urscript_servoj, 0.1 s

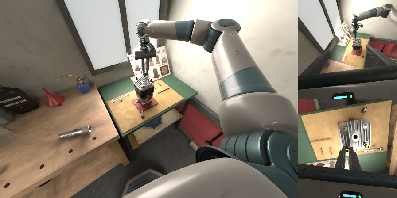R joints 106 38 -103 85 -77 88 -127, 681 -258 260, 0 0 -100, 13 99 0, 12. L joints 100 53 -32 113 -69 89 18, 488 203 650, 47 -71 -53, -84 -55 -1, 128. Torso joints 719. Base. Head -24 47. Camera 129 -33 643, 62 -28 -73, -41 -91 0
servoj([1.8488, 0.6594, -1.7987, 1.4803, -1.3504, 1.5303, -2.2167]) # right
rq_move(231) # right
servoj([1.7372, 0.9233, -0.5554, 1.9804, -1.2048, 1.5464, 0.3198]) # left
rq_move(0) # left
set_torso([0.719])
set_base([0.000, 0.000, 0.0000])
set_head([-0.4271, 0.8174])

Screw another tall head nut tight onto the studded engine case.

servoj([1.8468, 0.6597, -1.8060, 1.4828, -1.3514, 1.5216, -2.2164]) # right
rq_move(243) # right
set_base([0.000, 0.000, 0.0001])
